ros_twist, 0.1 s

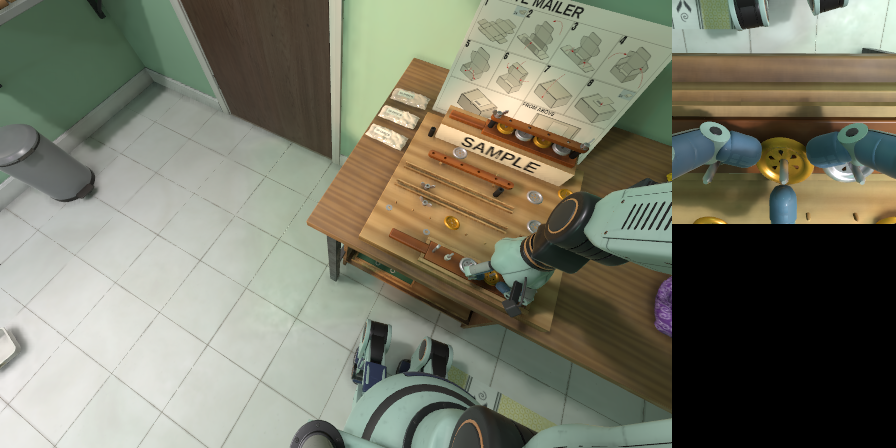R 258 -39 52, 0 0 -100, 67 75 0, 33, tips 0 -24 132, 21 12 132, -22 12 132. Base. Camera 37 228 615, 39 12 -91, 29 -96 0

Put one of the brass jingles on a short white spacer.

twist: {linear: {x: 0.000, y: 0.000, z: -0.005}, angular: {x: 0.00, y: 0.00, z: 0.00}}
gripper: {position: 0.032}
thumb: {thumb_x: 0.000, thumb_y: -0.015, thumb_z: 0.005}
index: {index_x: 0.014, index_y: 0.018, index_z: 0.002}
middle: {middle_x: -0.020, middle_y: 0.010, middle_z: 0.005}
cmd_vel: {linear: {x: 0.000, y: 0.000}, angular: {z: 0.00}}
